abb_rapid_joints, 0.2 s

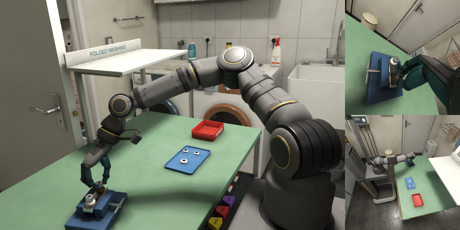R joints 46 60 69 93 -33 41 -45, 535 103 84, 0 -2 -100, 41 91 -2, 12, tips 12 26 104, 20 50 105, 6 51 105. Torso joints 581. Base. Camera 35 534 512, 48 -80 -36, -87 -49 -6
MoveAbsJ [46.4,60.3,69.3,93.0,-33.4,41.3,-45.4], vmax, fine, tool0;
g_MoveTo 12.3;
Set_thumb [12.4,25.6,103.7];
Set_index [19.6,49.7,104.9];
Set_middle [5.7,51.1,105.0];
Set_torso [581.2];
Set_base [0.0,0.0,0.0];

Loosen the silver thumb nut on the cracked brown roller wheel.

MoveAbsJ [39.7,72.3,74.5,75.0,-32.9,66.0,-72.8], vmax, fine, tool0;
g_MoveTo 0.0;
Set_thumb [14.2,34.6,101.7];
Set_index [19.6,46.7,103.9];
Set_middle [5.5,46.0,102.8];
